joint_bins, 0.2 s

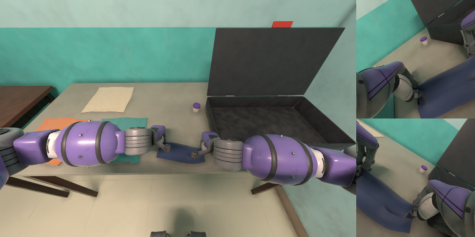R joints 75 49 -86 132 15 -83 91, 405 -108 37, 2 7 -100, 100 -8 1, 0, tips 16 38 124, 21 52 126, 4 46 124, -12 47 122. L joints 85 45 -93 125 21 -72 84, 435 71 37, 0 -7 -100, -99 13 -1, 0, tips 15 -37 125, 21 -51 126, 5 -49 125, -12 -47 122. Torso joints 439. Base. Head 0 49. Camera 161 0 519, 66 0 -75, 0 -100 0

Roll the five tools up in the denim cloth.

129 128 129 129 129 127 127 0 128 129 127 128 127 128 128 128 128 128 128 128 129 128 129 129 129 127 128 0 128 128 128 128 128 128 128 128 128 128 128 128 128 128 128 128 128 128
